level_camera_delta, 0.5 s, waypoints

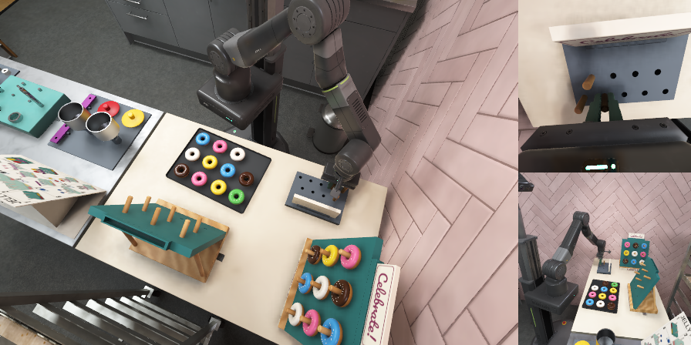R 257 846 327, 1 100 0, -93 1 37, 12. Base. Camera 888, -1 91 41, 100 1 0

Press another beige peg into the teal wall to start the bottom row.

R475448499499500501488 B500500500
